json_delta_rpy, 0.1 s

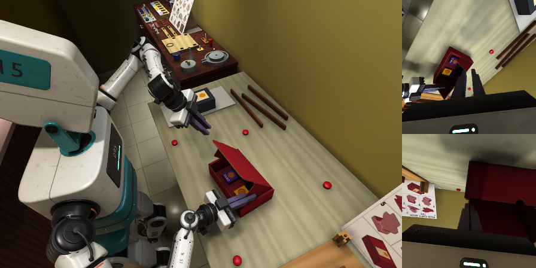R 560 -138 108, 92 26 -29, -27 96 2, 2. L 457 92 264, 47 0 -88, 46 85 25, 16. Base. Camera 382 -484 874, 6 67 -74, 97 -21 -11

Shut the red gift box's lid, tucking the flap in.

{"right": {"grip": 0.03}, "left": {"position": {"x": 5.6, "y": -6.3, "z": 6.2}, "rotation": {"roll": 1.1, "pitch": 2.0, "yaw": -3.2}, "grip": 0.41}}
